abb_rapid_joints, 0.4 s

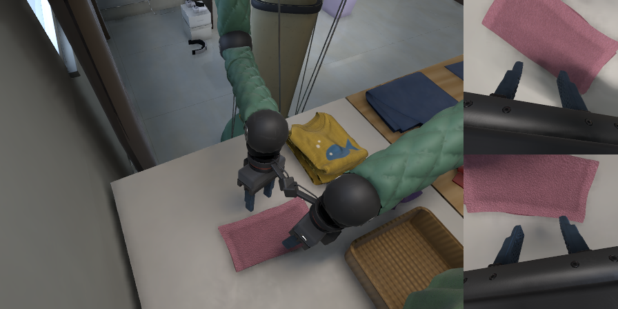R joints 12 -6 -12 97 -4 -94 -37, 753 -65 99, 26 4 -96, 73 -67 17, 55. L joints 68 25 -98 78 81 -58 -78, 835 25 100, 1 -23 -97, -75 64 -16, 53. Torso joints 936. Base. Camera 1041 -117 716, -56 -4 -83, -10 99 2
T_ROB_R: MoveAbsJ [12.1,-6.0,-12.2,97.2,-4.1,-94.2,-36.7], vmax, fine, tool0;
T_ROB_R: g_MoveTo 55.5;
T_ROB_L: MoveAbsJ [68.5,25.3,-98.1,77.7,81.0,-57.8,-77.9], vmax, fine, tool0;
T_ROB_L: g_MoveTo 53.5;
Set_torso [935.7];
Set_base [0.0,0.0,0.0];

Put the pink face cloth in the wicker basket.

T_ROB_R: MoveAbsJ [13.2,-6.0,-12.8,94.4,-0.8,-93.8,-23.8], vmax, fine, tool0;
T_ROB_R: g_MoveTo 58.5;
T_ROB_L: MoveAbsJ [68.4,20.1,-98.1,68.8,88.1,-65.3,-94.3], vmax, fine, tool0;
T_ROB_L: g_MoveTo 57.5;
Set_torso [934.6];
